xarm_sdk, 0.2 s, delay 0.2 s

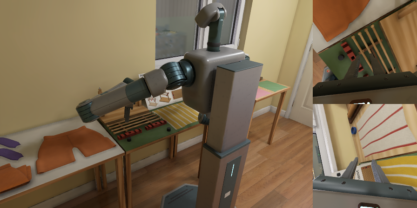R 518 -448 962, 69 -34 -64, -52 38 -76, 51. L 473 282 885, 19 2 -98, 92 -36 17, 37. Base. Camera -695 867 1622, 73 -52 -44, -57 -82 2
right.set_servo_cartesian([518.4, -447.8, 962.5, -129.9, 5.1, -120.2])
right.set_gripper_position(339)
left.set_servo_cartesian([472.6, 281.5, 885.0, 170.3, -5.2, 69.3])
left.set_gripper_position(246)
base.move(0.0, 0.0, 0.0)

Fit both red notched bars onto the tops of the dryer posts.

right.set_servo_cartesian([545.3, -330.4, 951.7, -135.1, 12.4, -110.0])
right.set_gripper_position(280)
left.set_servo_cartesian([424.6, 264.8, 854.5, 177.9, -0.4, 85.8])
base.move(-0.2, 0.2, 0.0)
